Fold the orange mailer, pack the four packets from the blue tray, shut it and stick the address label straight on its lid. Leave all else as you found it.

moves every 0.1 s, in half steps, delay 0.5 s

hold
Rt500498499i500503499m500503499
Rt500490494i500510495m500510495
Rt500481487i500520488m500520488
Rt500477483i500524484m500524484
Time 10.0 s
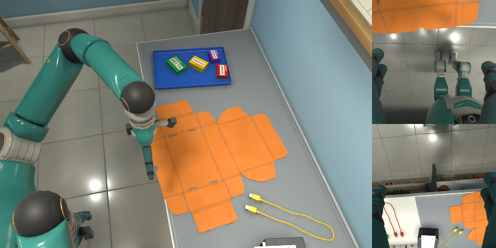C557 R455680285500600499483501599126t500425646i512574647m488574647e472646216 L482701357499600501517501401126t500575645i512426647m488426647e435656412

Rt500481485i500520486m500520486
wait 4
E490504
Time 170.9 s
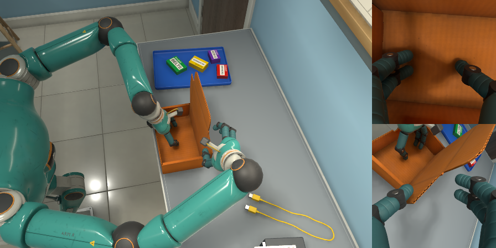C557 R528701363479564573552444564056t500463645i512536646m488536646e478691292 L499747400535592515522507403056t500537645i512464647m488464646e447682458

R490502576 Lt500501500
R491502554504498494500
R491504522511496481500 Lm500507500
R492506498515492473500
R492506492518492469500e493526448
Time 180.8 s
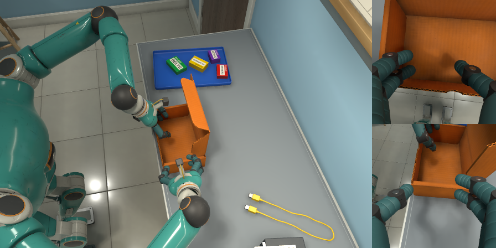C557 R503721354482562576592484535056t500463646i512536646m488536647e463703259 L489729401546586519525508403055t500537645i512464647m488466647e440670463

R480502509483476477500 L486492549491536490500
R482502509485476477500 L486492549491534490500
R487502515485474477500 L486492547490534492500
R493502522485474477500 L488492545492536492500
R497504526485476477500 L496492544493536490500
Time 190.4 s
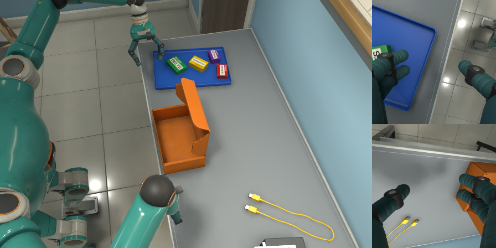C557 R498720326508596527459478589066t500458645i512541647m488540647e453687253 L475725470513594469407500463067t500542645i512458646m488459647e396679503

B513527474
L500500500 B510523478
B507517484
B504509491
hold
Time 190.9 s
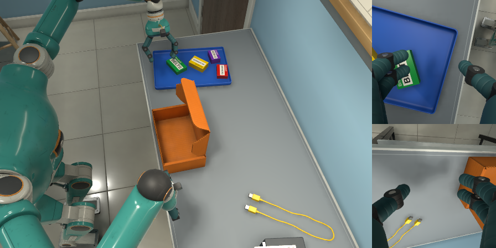C557 R498720330511596526468478592066t500458645i512541647m488540647e445687261 L489726475510594467404500472067t500542645i512458646m488459647e415679516

hold
hold
hold
hold
hold
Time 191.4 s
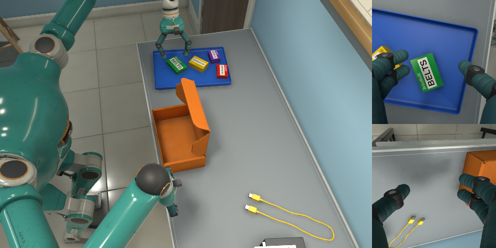C557 R498720332512596525474479594066t500458645i512541647m488540647e442687265 L499726477507594467402500478067t500542645i512458646m488459647e425679521

hold
L498514514500486500500t500502500i500499500m500498500
L498530531500472500500
L497536537500468500500m500499500
L496536535498468500500
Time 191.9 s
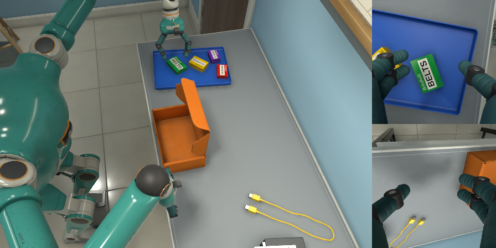C557 R498720331512596525474478594066t500458645i512541647m488540647e442687265 L499726477508594467402500478067t500542645i512458646m488459647e424679521

L496536535500466500500
L496536533500468500500
L497538521500480500500
L499540510500492500500
L500542502
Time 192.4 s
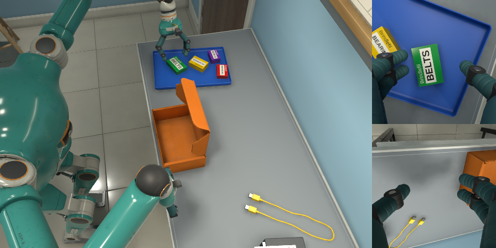C557 R498720331512596525474478594066t500458645i512541647m488540647e442687265 L498733484515594469410500457070t500544645i512458646m488457647e418679524

L500540500
L500524500
L500508500
hold
hold
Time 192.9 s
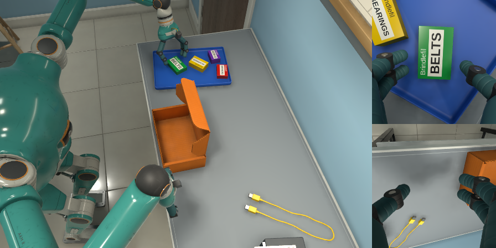C557 R498720331512596525474478594066t500458645i512541647m488540647e442687265 L498744489519594472418500443070t500544645i512458646m488457647e415680525

L500500500t500491500i500509500m500509500
L500498500t500487500i500512500m500512500
Li500512500m500512500
Lt500497500i500502500m500502500
Lt500487497i500510498m500510498
Lt500474492i500520495m500519495
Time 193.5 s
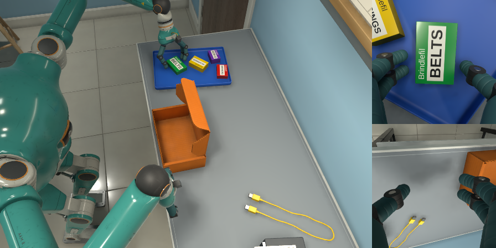C557 R498720331512596525474478594066t500458645i512541647m488540647e442687265 L497747489520594472418500443070t500544645i512458646m488457646e415681525

Lt500467487i500527492m500526492
L500496500
L500476500t500467487i500528491m500527492
L500452498500498500500
L492430485502486502500
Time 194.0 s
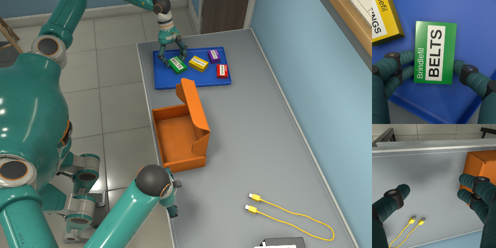C557 R498720331512596525474478594066t500458645i512541647m488540647e442687265 L497746489519594472418500443047t500532645i512468646m488468646e415681525

L484422468502474504500
L480442442503468506500
L482468422503464506500
L485482411503464508500
L484484409503464508500e548490482
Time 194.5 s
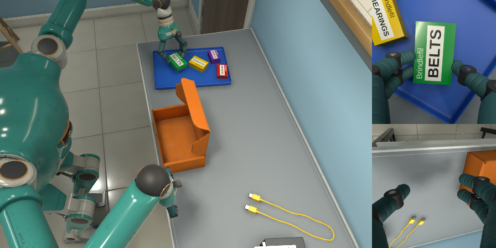C557 R498720331512596525474478594066t500458645i512541647m488540647e442687265 L497737488520594473420500440045t500530644i512469646m488469646e414679525

L483484412503462508500
L483482412503462506500
L482484410503462508500
L482482410503462506500
L485486411500462502500
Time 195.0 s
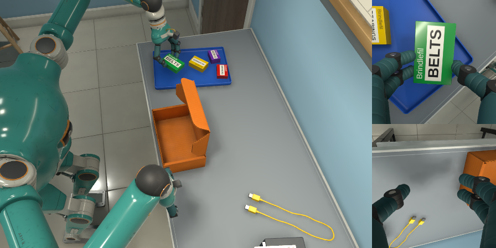C557 R498720331512596525474479594066t500458645i512541647m488540647e442687265 L492727467522596484444499417045t500530644i512469646m488469646e421677522

L487492413499462496500
L487498413499464490500e561478440
L491500410498466486500
L494500406498470484500
L500502403500474482500
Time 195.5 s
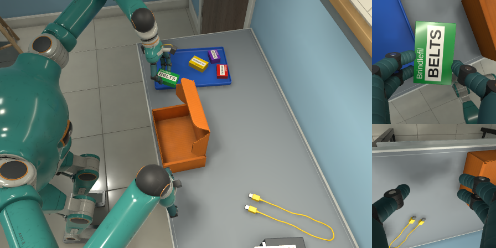C557 R498720331512596525474479594066t500458645i512541647m488540647e442687265 L488722443522597495477500403045t500530644i512469646m488469646e440674511

L507502398501482478500
L512500392501486476500e553482382
L514502391501488476500e542482376
L514502391503488475500e532484373
L512502392503488475500
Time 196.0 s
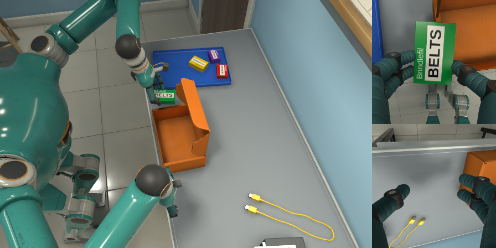C557 R498720331512596525474479594066t500458645i512541647m488540647e442687265 L486722418536593503507501400045t500530644i512469646m488469646e457669490

L511500400503490477500
L506500439502494486500
L501500480
hold
hold
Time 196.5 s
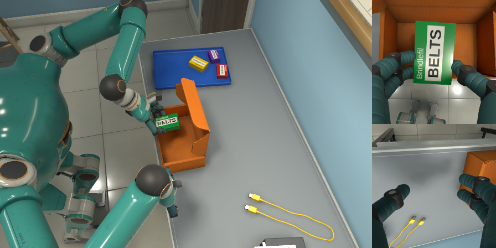C557 R498720331512596525474479594066t500458645i512541647m488540647e442687265 L491722389555583511519501402045t500530644i512469646m488469646e468665455

hold
L500500500
L513516504
L536544510499500504500
L542566511497500508500
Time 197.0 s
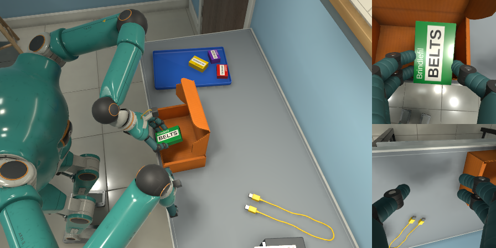C557 R498720331512596525474479594066t500458645i512541647m488540647e442687265 L492722381560579514522500402045t500530644i512469646m488469646e468665445

L529574506496500513500
L517568504494500519500
L517554504493500527500
L519540504494500529500
L516532502493500527500
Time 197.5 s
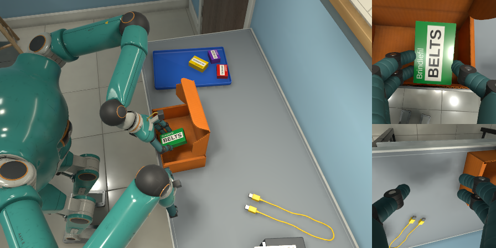C557 R498720331512596525474478594066t500458645i512541647m488540647e442687265 L496729382558580513522500402045t500530644i512469646m488469646e470668447

L510522501494502519500
L504510501
hold
hold
L500504500
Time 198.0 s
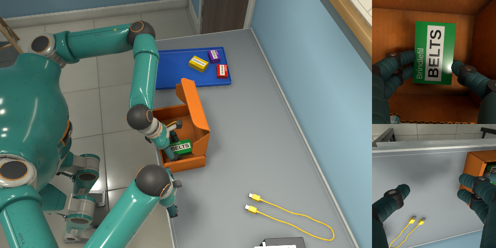C557 R498720331512596525474479594066t500458645i512541647m488540647e442687265 L501745383537593509523500403045t500530644i512469646m488469646e473682452

L500508500
hold
hold
L500500500
hold
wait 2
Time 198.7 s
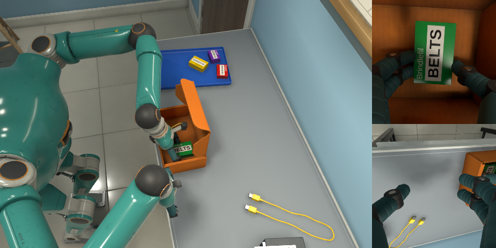C557 R498720331512596525474478594066t500458645i512541647m488540647e442687265 L502747383534594507522500402045t500530644i512469646m488469646e473683452

Lt500480494i500517496m500517496
Lt500497500i500503500m500503500
Lt500501500i500499500m500499500
Lt500502500i500498500m500497500
Lt500502500i500497500m500496500
Lt500505500i500494500m500494500
Lt500507500m500493500
Lt500507500m500493500
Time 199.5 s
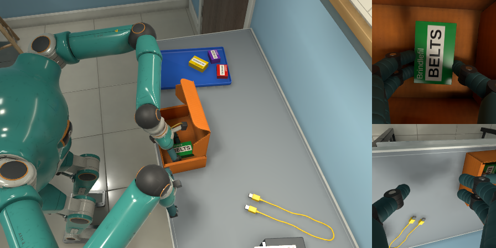C557 R498720331512596525474478594066t500458645i512541647m488540647e442687265 L502747383534594507522500402047t500532645i512468646m488468646e473683452

Lt500506500m500494501
Lt500505500
hold
Lt500503501
L500498498501500496500t500501501m500499501
L494486497504498487500t500496500i500503500m500503500
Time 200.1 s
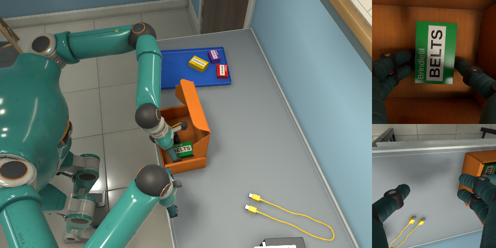C557 R498720331512596525474478594066t500458645i512541647m488540647e442687265 L502747383534594507522500402063t500541645i512461646m488460646e473683452

L485474496505498479500t500488498i500507499m500509499
L479468497507500473500t500481497i500513499m500515498
L475462495507500473500t500501500i500497500m500499500
L469444494507500475500
L462428501504500483500
L454422520500500500500
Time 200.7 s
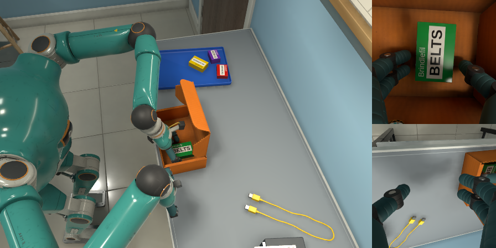C557 R498720331512596525474478594066t500458645i512541647m488540647e442687265 L501743383542590509522500403059t500539645i512464646m488462647e473680451

L458434548498500512500
L474466578498504518500
L488490596497508521500e481500615
L493498604497508523500e471506623
L493498604497508521500e461510620
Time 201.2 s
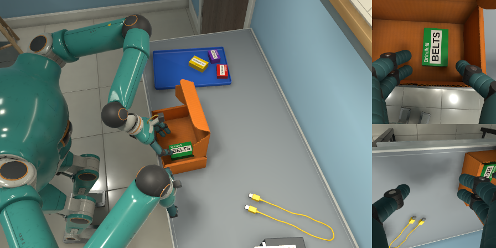C557 R498720331512596525474478594066t500458645i512541647m488540647e442687265 L491727384556582512522500402061t500539645i512461646m488462647e470669449

L493498604497508521500
L495498603499510520500
L501498603500516518500
L507500604500520518500
L511500603500522518500e430514580
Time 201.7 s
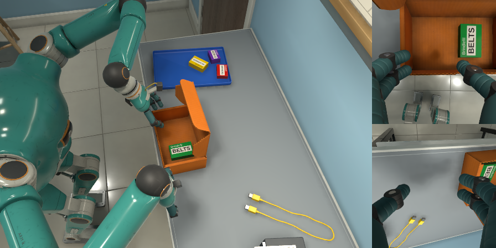C557 R498720331512596525474478594066t500458645i512541647m488540647e442687265 L486722409541591506516500401062t500540645i512461646m488461647e463668479

L521500600500526514500e433510563
L540502592499528504500e442512550
L555504586499528496500
L561504583499530492500
L563506581499530492500
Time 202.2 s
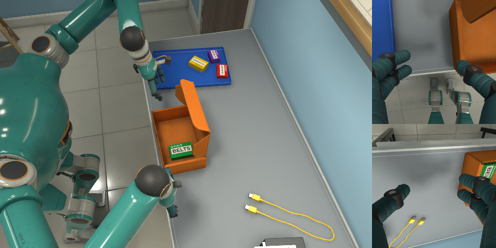C557 R498720331512596525474478594066t500458645i512541647m488540647e442687265 L487722437525597500500500400062t500540645i512461646m488461647e446674506

L563506583499528492500
L563506583499528492500
L561506583499530490500
L561506581499530490500
L563504583499528492500
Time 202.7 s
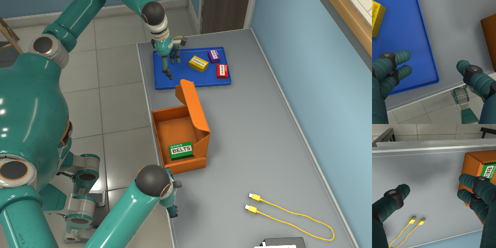C557 R498720331512596525474478594066t500458645i512541647m488540647e442687265 L501723461524597492473498404062t500540645i512461646m488461647e433678516

L553504568499524494500e515504492
L527504535499514496500
hold
L500500500502500498500
hold
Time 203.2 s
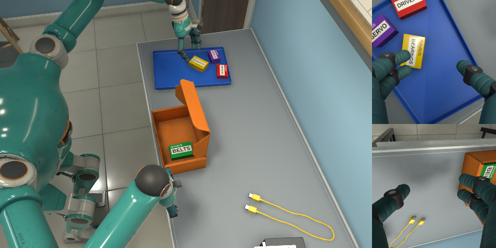C557 R498720331512596525474478594066t500458645i512541647m488540647e442687265 L516725481527595483450499413062t500540645i512461646m488461647e431680518

L500514500t500501500m500499500
L500548498500502500500
L500572498500504500500
L500572498
L500560498500502500500
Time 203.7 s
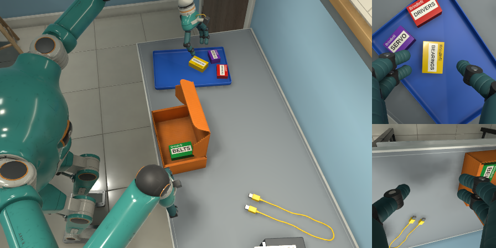C557 R498720331512596525474478594066t500458645i512541647m488540647e442687265 L522725488528594480443500418062t500540645i512461646m488461647e434681517

L500552500
L500540500
L500522500
hold
hold
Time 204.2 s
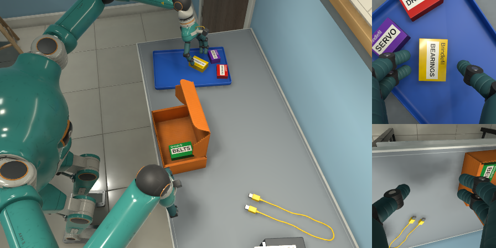C557 R498720331512596525474478594066t500458645i512541647m488540647e442687265 L521741487528594480441500419063t500541645i512461646m488461647e433686518

hold
hold
hold
L500498502
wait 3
Lt500493500i500507500m500507500
Lt500488500i500512500m500512500
